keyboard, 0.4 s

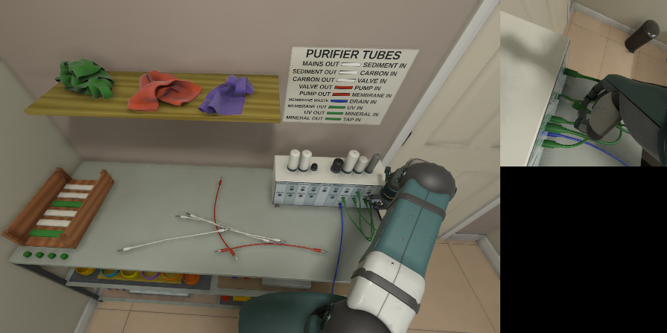R 533 868 554, -47 81 36, 75 58 -31, 1, tips 16 35 106, 19 57 108, 7 46 63. Base. Head 2 48. Camera 1794, 0 74 67, 100 0 0

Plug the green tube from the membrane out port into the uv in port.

> w6 x1
